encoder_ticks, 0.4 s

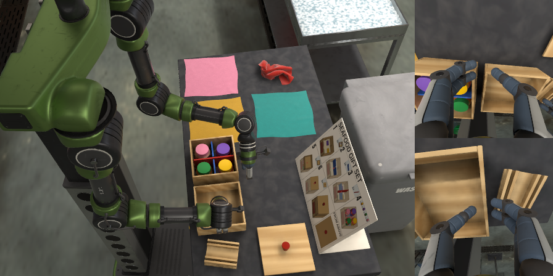R joints -8 -15 95 41 -83 82, 337 -115 90, 0 0 -100, 16 -99 0, 26, tips 0 -22 145, 12 21 147, -12 21 147. L joints -10 -5 92 39 -75 103, 431 89 127, 0 0 -100, 16 -99 0, 26, tips 0 22 145, 12 -21 147, -12 -21 147. Torso joints 842. Base. Camera 429 -766 1566, -9 57 -81, 100 7 -7
1962,1876,3125,2509,1103,2980,26,0,-22,145,12,21,147,-12,21,147,1930,1992,3093,2489,1190,3222,26,0,22,145,12,-21,147,-12,-21,147,842,0,0,2048

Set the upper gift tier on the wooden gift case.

1963,1882,3102,2511,1117,2967,20,0,-20,145,12,19,147,-12,19,147,1930,1992,3093,2489,1190,3222,26,0,22,146,12,-21,147,-12,-21,147,842,0,0,2048
